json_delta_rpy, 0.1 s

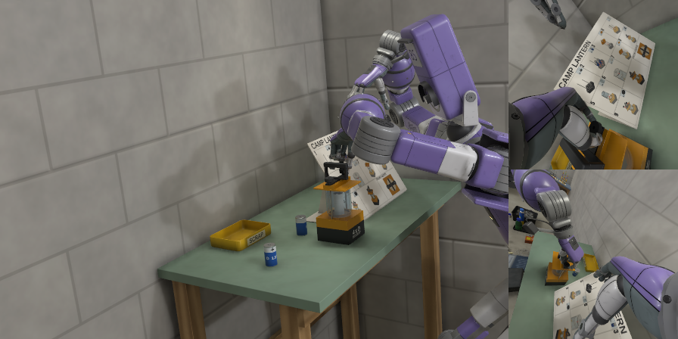R 302 -300 351, 0 0 -100, 94 34 0, 96, tips 15 -12 123, 21 106 124, 4 106 125, -13 107 122. L 414 -155 201, 17 6 -98, -32 95 0, 10, tips 15 -29 124, 16 -65 125, 7 -44 73, -10 -40 65. Base. Camera 592 1596 643, 5 -97 -23, -99 -3 -11

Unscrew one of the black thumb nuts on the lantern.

{"left": {"position": {"x": 0.5, "y": 0.2, "z": 0.1}, "rotation": {"roll": 0.0, "pitch": 0.1, "yaw": 10.9}, "grip": 0.00, "thumb": {"thumb_x": 0.3, "thumb_y": -1.9, "thumb_z": -0.5}, "index": {"index_x": 0.2, "index_y": 1.7, "index_z": -0.5}, "middle": {"middle_x": 0.0, "middle_y": 0.0, "middle_z": -1.6}}}
